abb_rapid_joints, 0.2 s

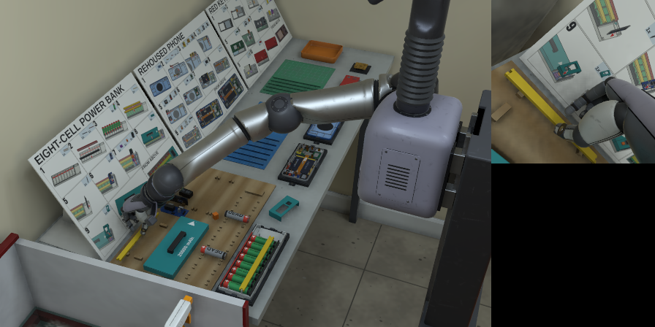R joints 81 -13 59 38 70 46 -108, 627 126 31, 0 0 -100, 100 0 0, 8, tips 12 25 105, 13 54 106, 6 36 63, -8 34 55. Torso joints 827. Base. Camera -64 1010 1065, 33 -72 -61, -92 -40 -1
MoveAbsJ [81.4,-12.8,58.6,38.2,69.5,46.3,-107.7], vmax, fine, tool0;
g_MoveTo 7.6;
Set_thumb [12.3,24.9,104.5];
Set_index [12.7,53.8,105.9];
Set_middle [5.5,36.3,62.7];
Set_ring [-8.2,33.8,55.2];
Set_torso [827.2];
Set_base [0.0,0.0,0.0];

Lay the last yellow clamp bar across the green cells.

MoveAbsJ [80.7,-13.1,58.3,37.5,69.3,46.0,-107.7], vmax, fine, tool0;
g_MoveTo 7.8;
Set_thumb [12.4,24.7,104.5];
Set_index [12.6,54.1,105.9];
Set_middle [5.5,36.3,62.1];
Set_ring [-8.1,33.8,55.4];
